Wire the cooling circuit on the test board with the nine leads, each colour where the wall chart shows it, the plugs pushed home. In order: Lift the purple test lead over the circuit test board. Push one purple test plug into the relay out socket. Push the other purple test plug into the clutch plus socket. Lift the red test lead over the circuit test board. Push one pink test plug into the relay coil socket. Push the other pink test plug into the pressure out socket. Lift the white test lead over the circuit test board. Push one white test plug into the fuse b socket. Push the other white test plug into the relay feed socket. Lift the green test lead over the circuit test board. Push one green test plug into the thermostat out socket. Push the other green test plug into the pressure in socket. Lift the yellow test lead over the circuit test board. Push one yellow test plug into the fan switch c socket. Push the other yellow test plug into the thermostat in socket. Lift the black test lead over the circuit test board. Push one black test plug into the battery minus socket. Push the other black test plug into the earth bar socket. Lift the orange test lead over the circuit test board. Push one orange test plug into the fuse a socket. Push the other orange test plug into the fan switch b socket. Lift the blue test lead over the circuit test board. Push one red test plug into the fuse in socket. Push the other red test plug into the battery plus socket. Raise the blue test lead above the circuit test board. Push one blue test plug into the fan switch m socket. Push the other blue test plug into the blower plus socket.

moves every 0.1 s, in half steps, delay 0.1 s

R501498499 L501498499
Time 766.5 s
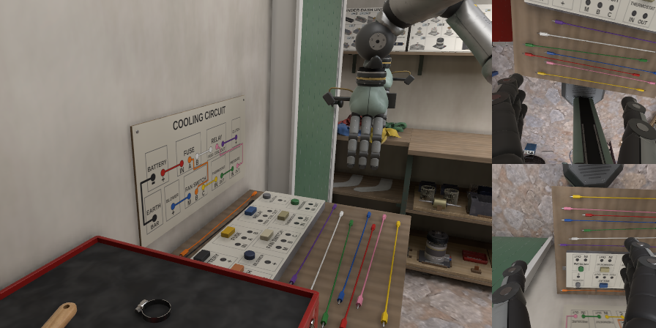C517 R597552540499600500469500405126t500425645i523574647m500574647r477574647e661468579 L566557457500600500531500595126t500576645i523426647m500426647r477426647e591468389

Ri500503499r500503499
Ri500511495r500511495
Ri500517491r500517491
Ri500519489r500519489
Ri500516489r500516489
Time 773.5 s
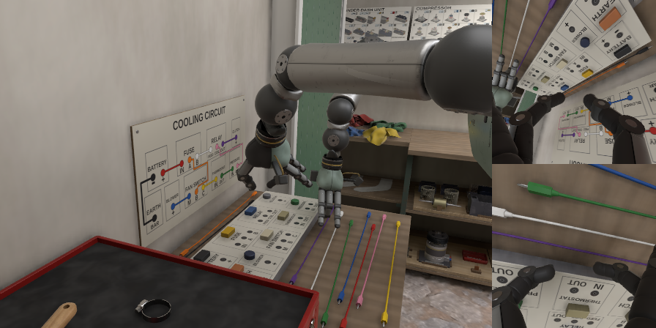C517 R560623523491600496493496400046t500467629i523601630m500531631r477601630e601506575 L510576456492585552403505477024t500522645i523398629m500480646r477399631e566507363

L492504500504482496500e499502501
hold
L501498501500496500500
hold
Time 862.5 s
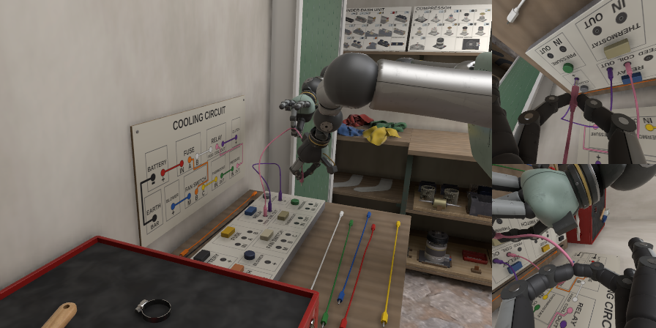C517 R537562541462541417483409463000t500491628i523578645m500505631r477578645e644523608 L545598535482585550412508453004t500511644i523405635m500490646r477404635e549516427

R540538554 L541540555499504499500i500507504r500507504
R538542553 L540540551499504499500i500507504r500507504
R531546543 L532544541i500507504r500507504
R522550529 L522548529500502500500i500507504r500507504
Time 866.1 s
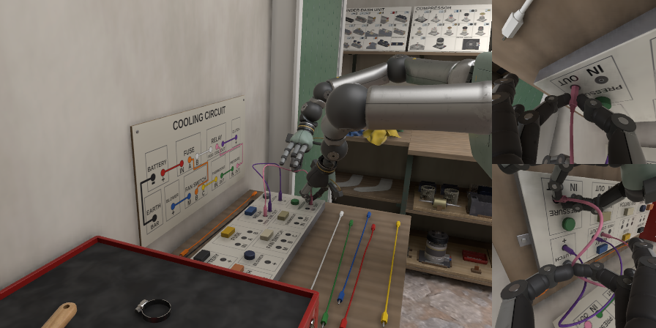C517 R541604569468579448473440425000t500491628i523578645m500505631r477578645e638521606 L555623551483586548410507456003t500511644i523421645m500490646r477423645e555531449

hold
hold
R500496497508502497500t500504499i500502499m500491495r500502499 L501498496t500488495m500519491
R500496497514502494500t500491509i500512494m500507507r500511494 Lt500500501m500501500
R500494494517502494500t500472515i500516491m500530514r500518490 Lt500501500m500499500
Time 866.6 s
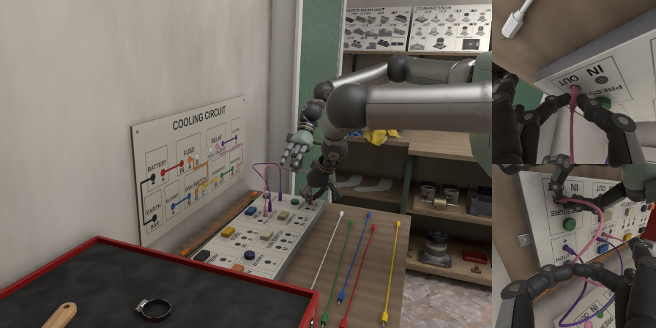C517 R541604569468581450472442424000t500491629i523578645m500505631r477578645e637520606 L555623551483586548410507456004t500511644i523421645m500490646r477423645e555531449

R501494493518502492500t500465514i500519487m500539514r500517489 L503498491
R501494496518502492500i500514489r500513491 L510486471t500501499
R500492497518502492500r500509493 L517470453i500498499m500500499r500498499
R501492496518502492500i500505496r500506495 L517442450t500505500i500494497m500496500r500494497
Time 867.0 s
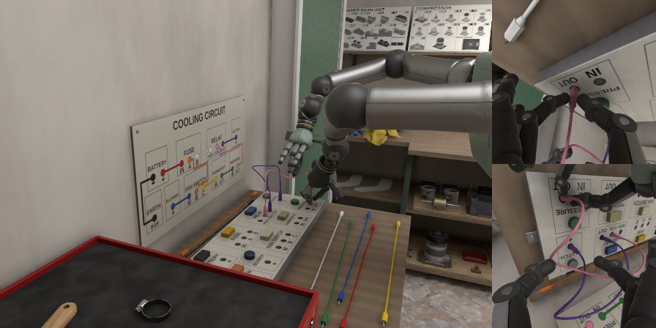C517 R541603569472588461468453418059t500462644i523598633m500538646r477597634e634516604 L555622548483586548410507456008t500513644i523421645m500488646r477423645e554530446

R501490496517500494500 L514418456t500507501i500487492m500493501r500485492e488444464
R504492496517500494500 L509408462t500507501i500483489m500493501r500485492e492436465
R503492497517502494500r500502498 L502410463i500485489r500484490e495440462
R500490497518502492500r500503497 L484422450500502500500i500489492r500489492
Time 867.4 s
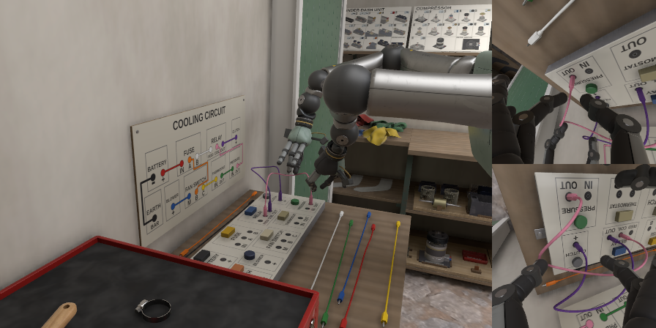C517 R541602569477593473465466413071t500455645i523603629m500544646r477601631e629512601 L558606539483586548410507456018t500518644i523409638m500482646r477410639e551519437

R500488494518502492500 L468442432t500502500i500494495r500492494
R498486493517502494500e470476474 L457460421501502499500i500497497
R500486494517502494500 L451474415501502499500i500499499r500498498
R501484499511500497500 L449480417500504500500r500499499
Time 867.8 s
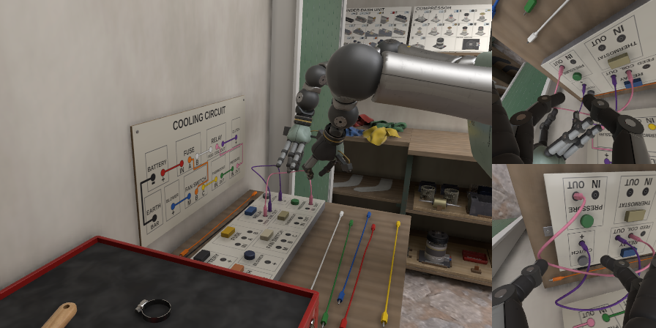C517 R541600569481597485462479410071t500455644i523603629m500544646r477600631e624507597 L552593525484586549410508457023t500521645i523400631m500480647r477398630e549512420

R503482500504500501500 L449480417501504501500i500497498r500498498e506494409
R503476500 L449480417i500497497r500497497e511494409
R504470498502500504500 L451480415501502501500i500498498e517494409
R503466497503498503500 L449480414
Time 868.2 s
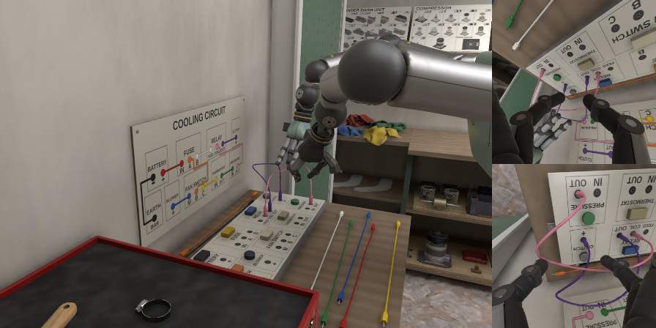C517 R540596569482598490461484409071t500455644i523603629m500544646r477600631e623504595 L541588507485585550409508459023t500521645i523399630m500480647r477399631e550510399

R501460496503498503500 L448478415500502500500
R500454497502498504500 L448480415500502500500
R503452500503498506500 L449482417500504500500
R503454500503500506500 L451480418
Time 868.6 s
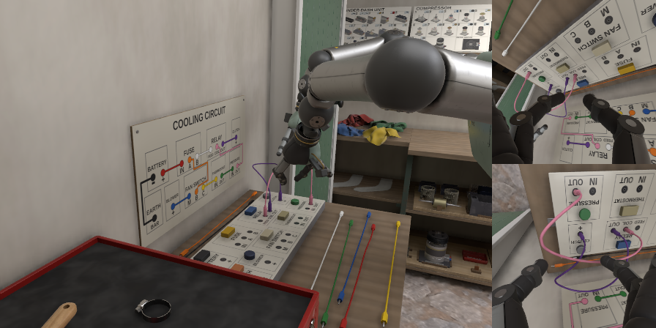C517 R540588569479597492463484408071t500455644i523603629m500544646r477600631e626500596 L529584488486585551408508461023t500521645i523398629m500480647r477400631e555510381

R503460500502500504500 L449478417503502500500e529500445
R501476499 L449480417e530496451
L449482417501502501500
R501498499 L454482424
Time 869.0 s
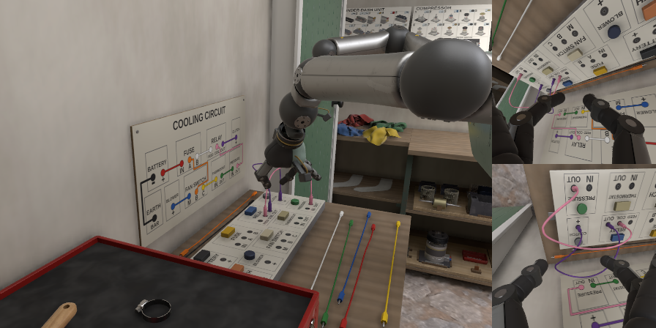C517 R541580569476597493464485408071t500455644i523603629m500544646r477600631e628497596 L518580471487584553407509463023t500521645i523398629m500480647r477400631e562510367

L461484433500502500500
L470486447
L478488460
L488494478
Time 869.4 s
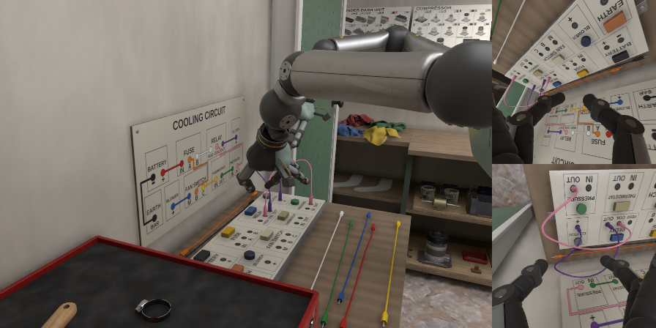C517 R541580568476597493464485408071t500455644i523603629m500544646r477600631e628497596 L509577456488583554407509465023t500521645i523398629m500480647r477400631e567511361

L497496492500500500500
hold
hold
L503498503
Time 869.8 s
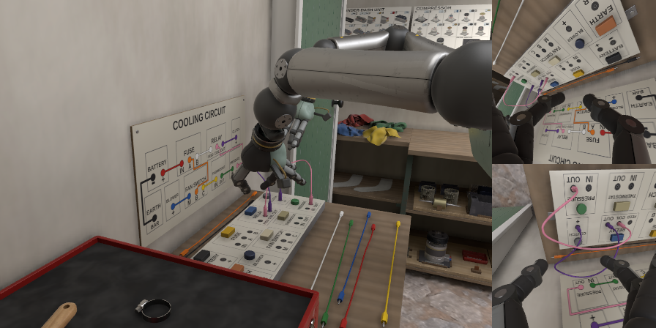C517 R541580569476597493464485408071t500455644i523603629m500544646r477600631e628497596 L507576453488583554407509465023t500521645i523398629m500480647r477400631e567511360

hold
L503500503
R503498503 L504500504
hold
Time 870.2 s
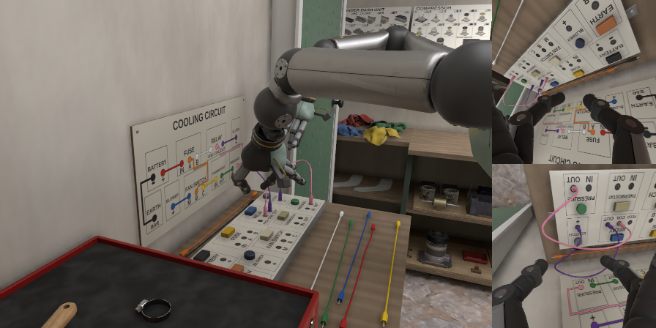C517 R541580569476597493464485408071t500455644i523603629m500544646r477600631e628497596 L507576453488583554407509465023t500521645i523398629m500480647r477400631e567511360

hold
hold
R508502486501490499500t500503496m500497496r500502498 L507502501
R513506471501480499500t500506492m500494492 L510506501
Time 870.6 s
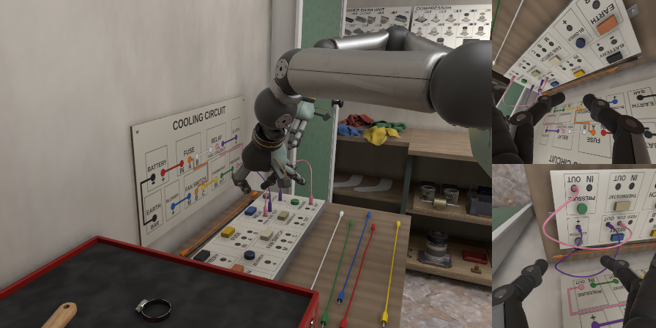C517 R541580569476597493464485408071t500455644i523603629m500544646r477600631e628497596 L507576454488584554407509465023t500521645i523398629m500480647r477400631e567511360

R516508460503472497500t500509488m500491488 L508504500
R517508456503468497500t500510488m500491488e485490486
R518510454503466497500t500509491m500491492
R518508454503466497500m500490496
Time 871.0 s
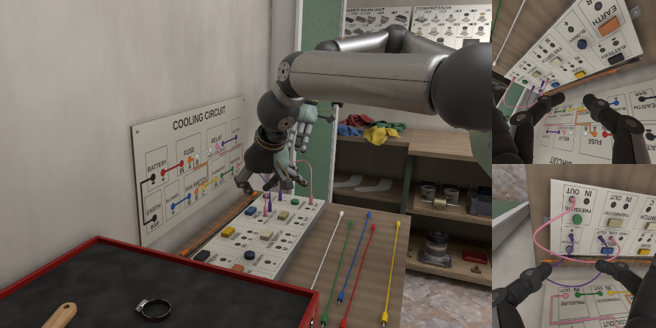C517 R543582561480598491482487402051t500464634i523603629m500533634r477600632e626496594 L509578454488584554407509465023t500521645i523398629m500480647r477400631e567511360

R520510453504466496500t500503498m500490499
R518510454504466496500t500502500m500490500
R518510454503464497500t500504502m500490500
R520510453503464497500t500507501m500495500
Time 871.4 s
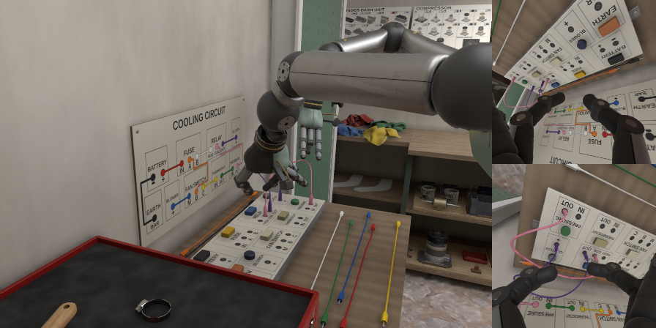C517 R547584551485598490508491401033t500471628i523603629m500522631r477600632e623495591 L509578454488584554407509465023t500521645i523398629m500480647r477400631e567511360

R520510453503466497500t500510501m500495500
R518508454503468497500t500511500m500496500
R520508453503466494500t500499499m500498499e471490470
R518510454503466494500t500500498i500498501m500494497r500502498e471488467
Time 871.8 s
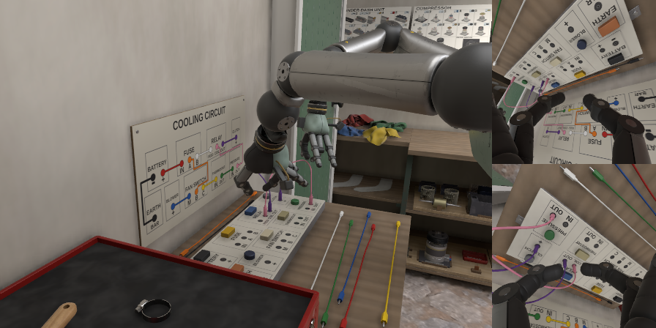C517 R551587540490599489533492406018t500479630i523603629m500515631r477600632e618494587 L509578454488584554407509465023t500521645i523398629m500480647r477400631e567511360

R518510454503466497500t500500499i500499500m500499500r500503497
R520510453503464497500t500505500i500501499
R520508453503466497500t500505500m500501501
R518510454504466496500t500506500
